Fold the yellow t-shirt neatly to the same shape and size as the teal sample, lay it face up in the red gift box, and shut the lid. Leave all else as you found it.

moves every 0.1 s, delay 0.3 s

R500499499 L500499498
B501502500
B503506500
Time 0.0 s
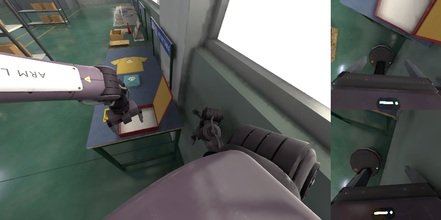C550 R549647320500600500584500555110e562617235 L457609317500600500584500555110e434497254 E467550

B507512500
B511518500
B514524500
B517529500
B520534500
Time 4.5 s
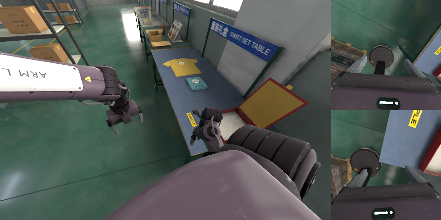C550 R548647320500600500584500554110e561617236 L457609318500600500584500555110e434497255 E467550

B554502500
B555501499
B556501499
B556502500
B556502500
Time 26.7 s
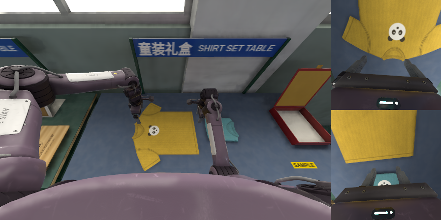C555 R554654343500600500503500600056e554619255 L459650346500600500497500400110e409548302 E500554

R496517510 L495520507
R496517510 L495521507
R496518509 L495522508
R496518509 L496522508501499500500
R497517509501499500500 L495521507
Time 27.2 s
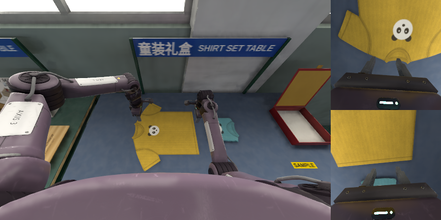C555 R552663348500600499502501600056e554618258 L456660350500600500498500400056e413554303 E500554

R497516509 L495520507
R497515508 L495518507
R497512506 L497514505
R498507504 L498508502
L500503500
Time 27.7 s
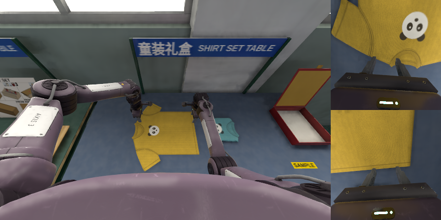C555 R550672353500600500501500600056e554617262 L454671355500600500499500400056e417561303 E500554

R500500499 L500500499
hold
hold
R500501499 L500501499
R501503499 L500503499
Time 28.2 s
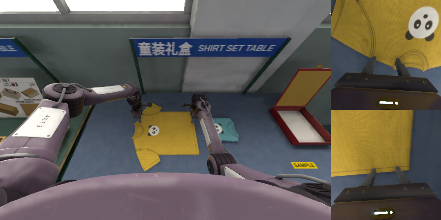C555 R549676356500600500501500600056e554616264 L453676356500600500499500400056e420564304 E500554

R501504499 L500505499
R501506499 L500506499
R500507500 L500507498
R500507500 L500507498
R500507499 L501507499
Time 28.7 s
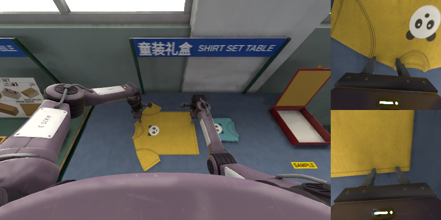C555 R549677356500600500501500600056e554616264 L453677357500600500499500400056e421565304 E500554

R500507498 L501507499
R500506499 L500505499
R500505498 L500504498
L500505499
hold
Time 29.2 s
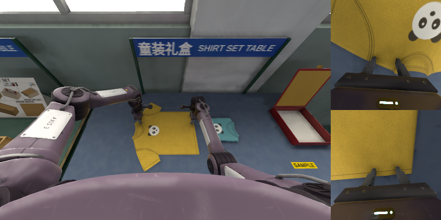C555 R549682356500600500501500600056e554615265 L453682357500600500499500400056e423568304 E500554

hold
R500504499500500501490 L500503498500500500490
R500502499500500501490 L500502498500500500490
R500502498500500500490 L500502499500499500490
hold
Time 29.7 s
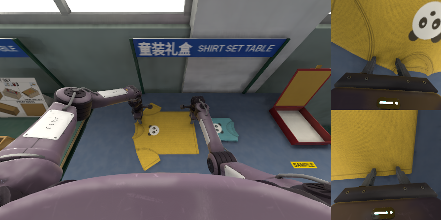C555 R549682357500600500501499600056e554615267 L453682358500600500499500400056e424568305 E500554

R500502498500500500490 L500502498500500500490
R500502498500500500490 L500502497500500500490
R500502498500500500490 L500502498500500500490
L500502498500500500490
R501502498500500500490 L500502498500500500490
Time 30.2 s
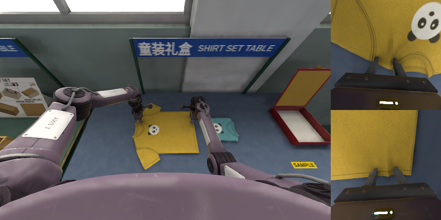C555 R549681357500600500501500600047e554615266 L453682357500600500499500400042e424568304 E500554

R501502498500500500490 L500502498500500500490
R501502499500500500490 L499502499500500500490
R501502499500500500490 L499502499500500500491
R500502498500500500490 L500502498500500500493
L500502498500500500495
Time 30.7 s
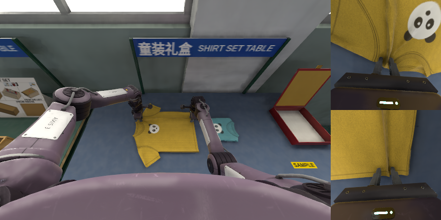C555 R549682357500600501501499600027e554615266 L453682357500600500500500400018e424568304 E500554

R501502499500500500490
R501502499499500500491
R501502498499500500494
R500502498500500500500
hold
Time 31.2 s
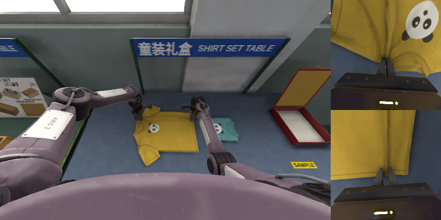C555 R549682357500600501501499600008e554615267 L453682357501600500500500400003e423568304 E500554

hold
R501502498500500500495
R501502498500500500540 L499502498500500501540
R501502498499500500540 L500502498500500501540
R501502498499500500540 L500502498500500500540
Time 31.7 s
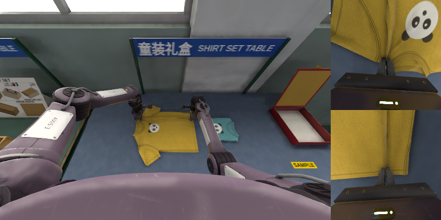C555 R549681357500600501501499600004e554615266 L453682357500600500500500400003e423568304 E500554

R501502498500500500540 L499502498500500500540
R501502498500500500540 L499502498500500500540
R501502498500500500540 L500502498500500500535
R500502497500501500534
R500502497
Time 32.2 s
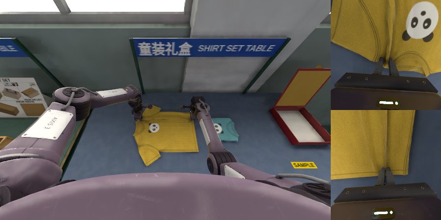C555 R549681357500600500500500600009e554615266 L453682357500600500500500400023e424568304 E500554

R500502497499500500500
hold
hold
hold
hold
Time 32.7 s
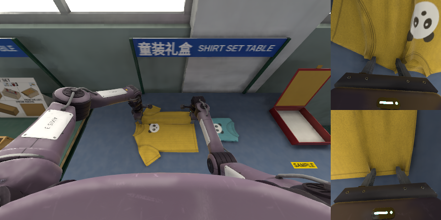C555 R549681357500600501501499600057e554615266 L453682357500600500500500400057e423568304 E500554

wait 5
R500498498 L500498498e505497502
R500494499 L501494499
R499490501 L502489501
R499486503 L502486502
R499487502 L501486502
R500490501 L501489501
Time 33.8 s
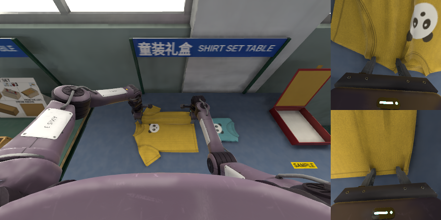C555 R549680356500600500501500600058e554615266 L453680357500600500500500400058e424566304 E500554

R500494500
R500497500
hold
hold
hold
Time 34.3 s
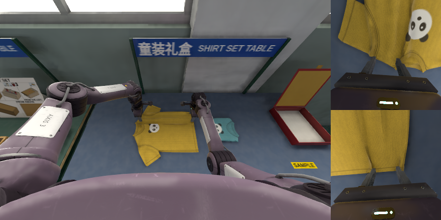C555 R548675358500600500501500600058e554615267 L454675359500600500500500400058e423563305 E500554

hold
L500499498
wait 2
R500499499500502500478 L500499498500501500480
R500500499500504500500
R500500498500507500500 L499499498500502500500
R501500498500509501500 L498500498500503500500
R501500499499513501500 L498500498500503500500
R500500499499515501500 L498500498500503500500
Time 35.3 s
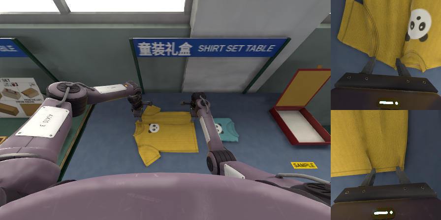C555 R548675358500600500505500600058e553615267 L454675358500600500498500400045e422563304 E500554

R500500499499516501500 L498500498500504500500
R500501498499517501500 L498500497500504500500
R500501498499518502500 L498500497501504500500
R501501498499518502500 L497500498501505500500
R501501499499518501500 L497500498500505500500
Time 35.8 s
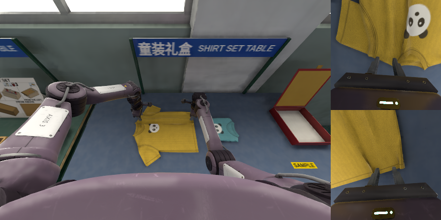C555 R549676358498600499528502596036e552614267 L453676358500600500492500400038e422563304 E500554

R500501499498518501500 L498500497500504500500
R500500498498517501500 L498501497500504500500
R500500498499517501500 L498501497500504500500
R501501499499518501500 L498500498500504500500
R501501499499518501500 L497500498500505500500
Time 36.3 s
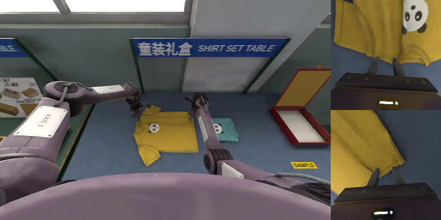C555 R549677358494600497562506578036e550613269 L451676357500600500483500401038e421563304 E500554

R501500499499518501500 L497500498500505500500
R500500499499518501500 L498500497500504500500
R500500499499517501500 L498500498500504500500
R500501499499517502500 L497500498500504500500
R501501499499518502500 L498500498500504500500
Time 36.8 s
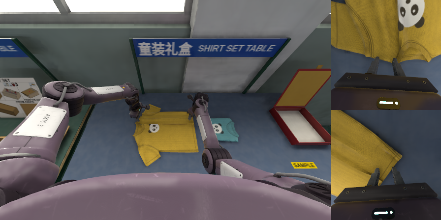C555 R549678357491600497583509556036e549613269 L450677357500600500475500403038e420562304 E500554

R501500499499518501500 L498500497501504501500
R501500499499517501500 L498500497501504501500
R500501498499516501500 L498500498500504500500
R500501498499513501500 L498500498500504500500
R501500499499510501500 L499500498500503500500
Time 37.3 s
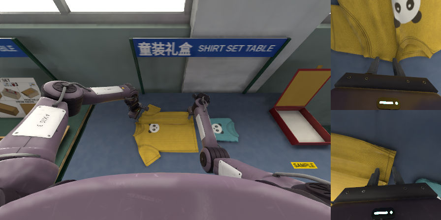C555 R549678358488599499597512522036e546612270 L449678356500600500467500405038e419562304 E500554

R501499499499508500500e496495508
R501499499500505500500 L500499499500501500500
R500499499500502500500
hold
hold
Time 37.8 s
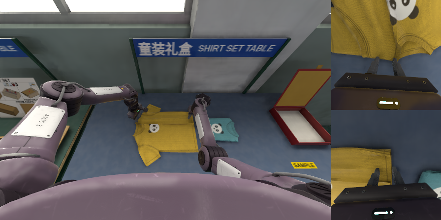C555 R549679358486599500599514501036e544611271 L448678356500600500462500407038e419562304 E500554

L500499498
hold
R501501499 L501499498500499500500
R502502499 L502500499500498500500
R502503499 L503502498500497500500
R501504499 L503503498500496500500
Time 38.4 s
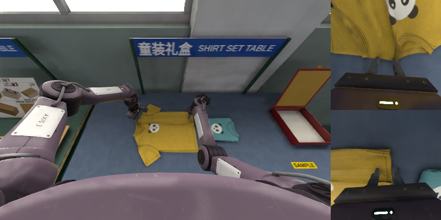C555 R549679358486599500599514500036e544611271 L448678356500600500463500407038e419562304 E500554

R501505499 L502504498500497500500
R500505498 L501505498500497500500
R500504498 L501506499
R500505498 L501506500
R500506498
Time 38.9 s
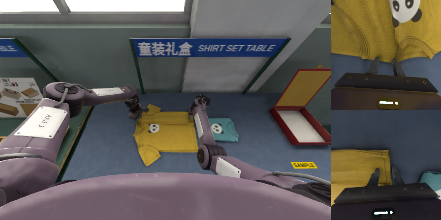C555 R550681358486599500599514500036e544611272 L449680356500600500467500405038e420563304 E500554

L501502499
hold
hold
hold
R500505498500500500500 L500498499
R500505498500500499500 L500495499
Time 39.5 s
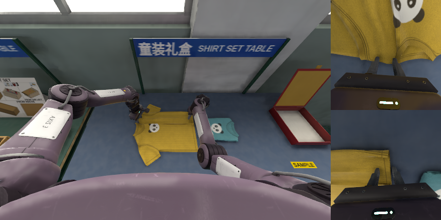C555 R550681359487599500599513500036e544611273 L449682357500600500469500405038e422565305 E500554

R500505498500500499500 L499495500
R500504498500500499500 L498497501
R501504498500500499500 L498500501
R501503498500500499500 L499503500
R501503498500500498500 L500504499
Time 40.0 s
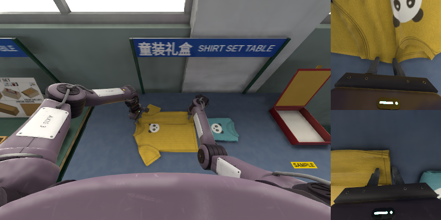C555 R550682359490600500600510500036e545611273 L449680356500600500469500405038e421564304 E500554

R501503498500500498500 L501503498
hold
L501502499
hold
hold
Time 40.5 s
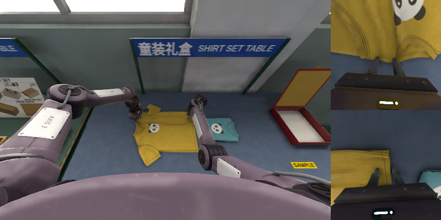C555 R550682358494600500600506499036e545611272 L448682357500600500469500405038e421565304 E500554

R500502498500500501464 L501502498500500500490
R499502498 L501502498500500500490
R497502498 L501502499500500500490
R496502498500500501500 L501502499501500500490
R494502498500500502500 L500502498501500500490
R494502498500500502500 L500502498500500500490
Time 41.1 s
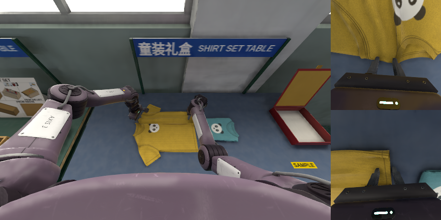C555 R550682358494600500600506499036e545611272 L448682357500600500469500405033e422565304 E500554

R496502498 L500502499500500500491
R496502499500500501500 L500502499500500500491
R495502498500500502500 L500502498500500500495
R494501498 L500502498
R494501498
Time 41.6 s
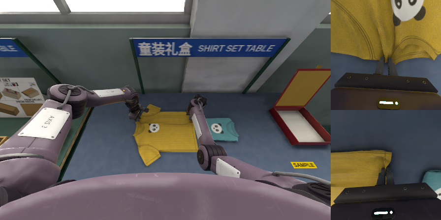C555 R548682358492600501600508499002e544611272 L448682357500600500469500405008e421565304 E500554

R496501498499500501500
hold
hold
hold
hold
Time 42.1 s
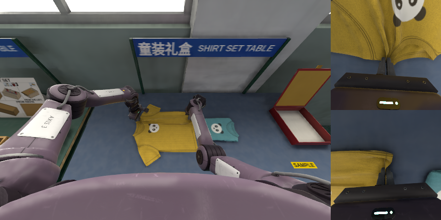C555 R546682358490599500599510499002e543611272 L448682357500600500469500405003e421565304 E500554

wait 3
R499499499501500500500 L500499499
R499496499 L500496499501500500500
R499490499501500501500 L500491500502500500500
R500485500502500502500 L499486500502500500500
R501483500503500501500 L499482500503500500500e494486501
R501482500503500501500 L500481500503500500500e494487501
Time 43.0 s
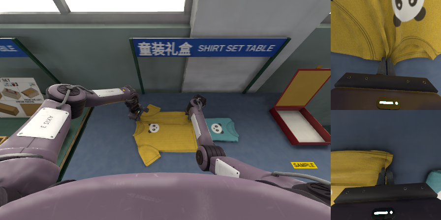C555 R545681358490599501599510499002e543611271 L448681356500600501468501405003e420565304 E500554

R501481500503501502500 L500480500503500500500e493489500
R501481501503501502500 L500481500503500500500
R500481501503500501500 L500481501503500500500
R500482501503500501500 L500482501503500500500
R501482501503500502500 L501481501503500500500
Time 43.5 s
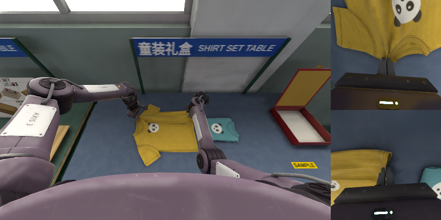C555 R545671359486599507599514499002e544613268 L448671357500600506468506405003e413556302 E500554

R501481501503501502500 L500481500502500501500
R501482500502501501500 L500482500502500501500
R501485500502500501500 L500485500502500500500
R501489500502500501500 L501488501502500500500
R500492500 L501492500
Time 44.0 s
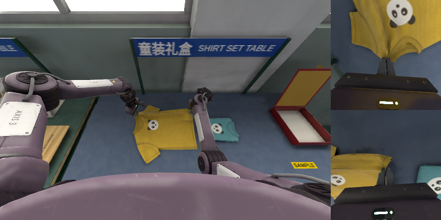C555 R545662360484598512599516499002e545614267 L448662358500599511468510406003e410551301 E500554

L500496499501500500500
hold
hold
hold
hold
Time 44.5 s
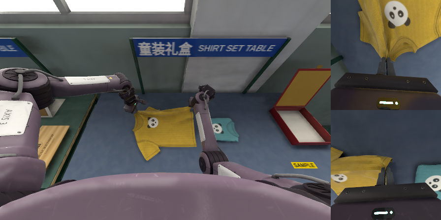C555 R545657360483598514599517499002e546614266 L448657359500599514469513406003e407549300 E500554

hold
R501497499502500499500 L500498499501500500500
R501496500505500498500 L500496500502500500500
R501495501507500497500 L500494502503500500500
R500493502509501496500 L500492503504500500500
R500492503511501494500 L500491503505500500500
R501492503512500494500 L500491504505500500500
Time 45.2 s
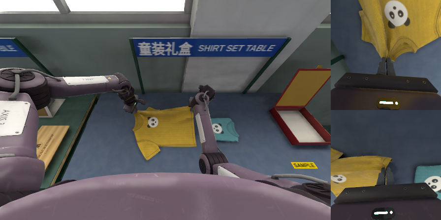C555 R546656361485597518599515500002e546615265 L448656359500599516469515406003e406548299 E500554

R502492503512500494500 L500491504505500500500
R501491504512501493500 L501491504505500500500
R501491503512501493500 L500491504505500500500
R501491503511501494500e500504486 L500491504505500500500
R501492503511500495500 L500491503505500500500
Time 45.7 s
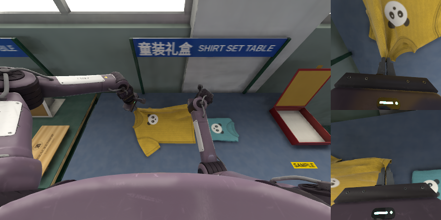C555 R546651363497591540600503501002e544618256 L448651362500597525469524408003e403546298 E500554

R501492503511500494500 L500492503505500500500
R501493501508501496500 L500494502504500500500
R501496500505500497500 L501496501
R501498500 L501497500501500500500
L501498500
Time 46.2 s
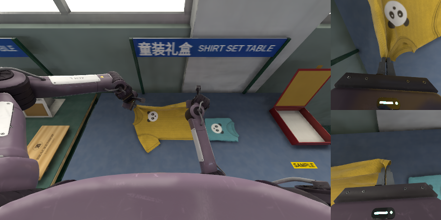C555 R546648365506582557600493499002e544620248 L447648365500594534469532411003e400545296 E500554

Le504498503
R501499499
hold
hold
hold
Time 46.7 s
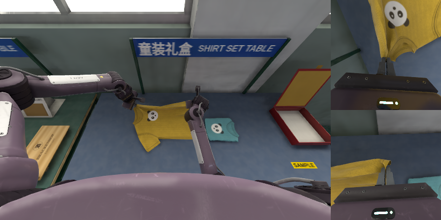C555 R546647366507581559600491500002e544620247 L448647365501594534469533411003e400544296 E500554

Re506502502
Re521504501
Re533503501
Re534501501
Re531499502
Re528498503
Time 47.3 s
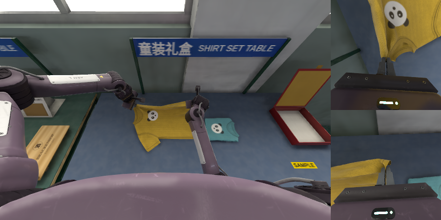C555 R546647366508581559600491500002e553621247 L448647365501594534469533411003e401544296 E500554

Re526497504
Re524496505
Re523494507
Re522493508
Re520492510
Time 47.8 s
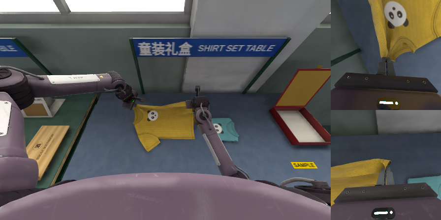C555 R546647366508581559600491500002e569620248 L447647365501594534469533411003e400544296 E500554

Re520491512
Re520489514
Re519488515
Re519486517
Re519484518
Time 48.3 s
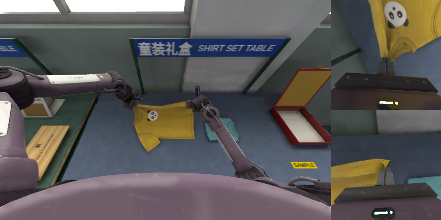C555 R546647366508580559600491500002e582615253 L447647365501594534469533411003e400544296 E500554

Re519482520
Re519479522
R500499499e518477523
Re517475523
Re514475521
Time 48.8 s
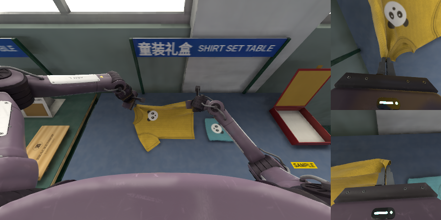C555 R546647366507580559600491500002e593605262 L447647365500594534469533411003e400544296 E500554

R501499499
hold
hold
hold
hold
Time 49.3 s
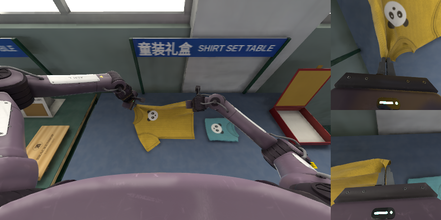C555 R546647366507581559600491500002e600596269 L447647365500594534469533411003e400544296 E500554

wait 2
R500497500 L500497500
R500495501 L500495501
R500492502500501501500 L500492503501500500500
R500490503 L500490504502500500500
R500486506500500502500e497497508 L500486505502500500500
R500483507501500502500 L500483507502500500500
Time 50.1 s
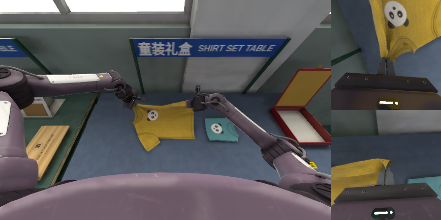C555 R546646366507581559600491500002e599596270 L447646365500594534469533411003e400543296 E500554

R501482508500500502500 L500482508503500500500
R500482508500500502500 L500482508503500500500
R500481508500500503500 L500481509503500500500
R500482507500500503500 L500481509503500500500
R500481508500500502500 L499482508503500500500
